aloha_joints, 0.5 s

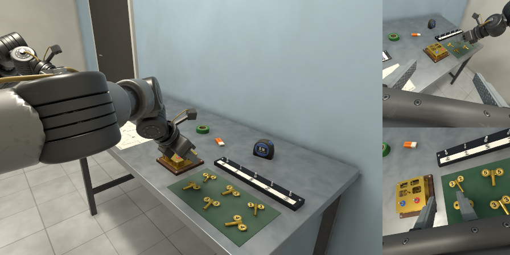R joints 98 13 -107 75 -48 -16 -39, 742 -60 97, 61 22 -76, 21 -97 -11, 40. L joints 70 64 -39 140 -65 -15 -58, 502 231 260, 69 -57 -45, -63 -78 2, 110. Torso joints 682. Camera 433 -639 470, 44 81 -39, 88 -48 0
[1.225, 1.117, -0.672, 2.452, -1.128, -0.253, -1.018, 1.00, 1.719, 0.223, -1.863, 1.305, -0.837, -0.273, -0.676, 0.36, 0.682]

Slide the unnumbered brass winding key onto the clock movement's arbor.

[1.222, 1.119, -0.671, 2.450, -1.125, -0.252, -1.021, 1.00, 1.710, 0.114, -1.884, 1.060, -0.976, -0.069, -0.707, 0.36, 0.682]
